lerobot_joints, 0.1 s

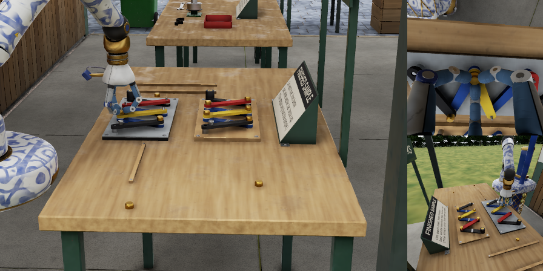R joints -47 41 17 93 -15 48 6, 320 434 894, 1 1 -100, 44 90 1, 13, tips 0 -15 132, 12 7 132, -13 8 131. Torso joints 538. Base. Camera 637 -1426 1491, -4 94 -34, 100 4 0
{"j1.pos": -46.8, "j2.pos": 40.5, "j3.pos": 17.2, "j4.pos": 93.0, "j5.pos": -14.9, "j6.pos": 48.3, "j7.pos": 6.4, "grip.pos": 9, "thumb_x.pos": 0.0, "thumb_y.pos": -15.0, "thumb_z.pos": 131.7, "index_x.pos": 12.3, "index_y.pos": 6.9, "index_z.pos": 131.5, "middle_x.pos": -12.6, "middle_y.pos": 7.5, "middle_z.pos": 131.2, "t1.pos": 538.0, "forward.pos": 0.0, "left.pos": 0.0, "turn_left.pos": 0.0}

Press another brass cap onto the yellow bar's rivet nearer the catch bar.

{"j1.pos": -47.0, "j2.pos": 41.5, "j3.pos": 17.0, "j4.pos": 92.9, "j5.pos": -15.1, "j6.pos": 47.7, "j7.pos": 6.5, "grip.pos": 0, "thumb_x.pos": 0.0, "thumb_y.pos": 6.0, "thumb_z.pos": 114.7, "index_x.pos": -13.7, "index_y.pos": -8.1, "index_z.pos": 105.0, "middle_x.pos": 12.6, "middle_y.pos": -7.5, "middle_z.pos": 106.5, "t1.pos": 536.9, "forward.pos": 0.2, "left.pos": 0.2, "turn_left.pos": 0.0}
